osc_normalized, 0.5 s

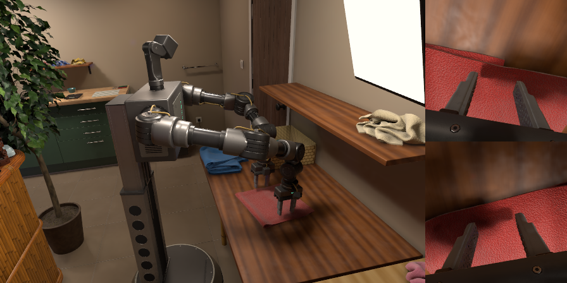R 590 -196 42, -8 -3 -100, -93 -35 8, 52. L 511 21 42, -8 -3 -100, 94 34 -9, 50. Base. Camera 354 -1197 822, -6 92 -40, 100 4 -6

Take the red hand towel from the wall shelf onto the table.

[0.004, -0.015, -0.152, 0.001, 0.007, -0.015, 0.12, 0.009, -0.009, -0.148, 0.000, 0.004, -0.015, 0.10, 0.000, 0.000, 0.000]
